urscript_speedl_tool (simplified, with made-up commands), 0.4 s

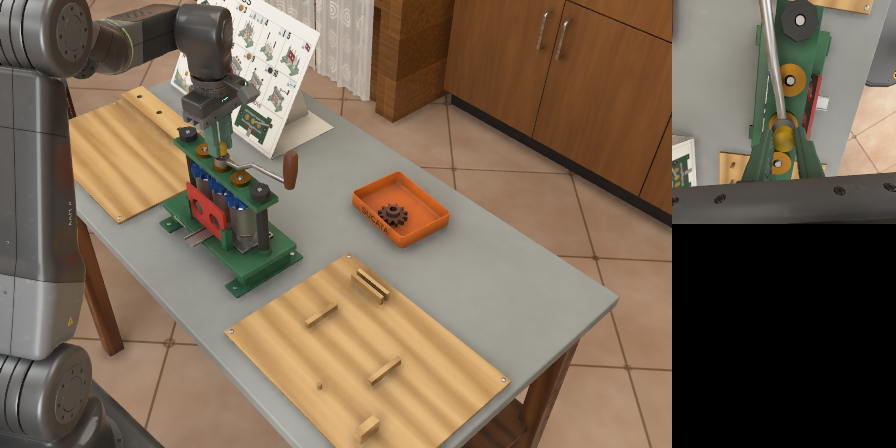R -196 767 1026, 0 100 0, -58 0 -82, 21. Base. Camera 994, 1 68 73, 100 -1 0

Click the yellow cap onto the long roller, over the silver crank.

speedl(in_tool([0.002, 0.001, 0.022, 0.00, 0.00, 0.00]), a=5)
rq_move(255)
set_base([0.000, 0.000, 0.000])
